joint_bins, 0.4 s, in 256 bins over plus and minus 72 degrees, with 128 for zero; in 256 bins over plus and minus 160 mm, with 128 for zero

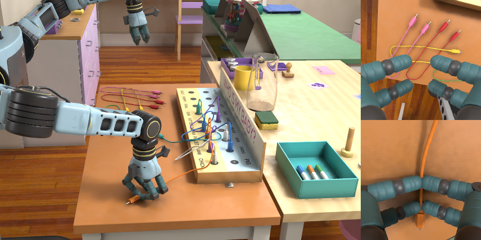R joints 106 54 -124 100 -84 67 -91, 477 -272 -9, 1 0 -100, 70 -72 0, 0, tips 19 -5 108, 19 7 107, -19 8 107, -19 -8 107. L joints 139 71 -123 92 -80 95 -61, 482 430 224, 16 4 -99, 20 -98 0, 19, tips 19 18 109, 19 -18 109, -19 -18 109, -19 18 109. Torso joints 562. Base. Camera 461 -1283 696, 10 90 -42, 100 -9 2

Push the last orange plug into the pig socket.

133 130 131 131 131 135 128 0 128 127 129 128 130 131 128 130 130 128 126 130 128 128 128 128 128 128 128 45 128 128 128 128 128 128 128 128 128 128 128 128 128 128 128 128
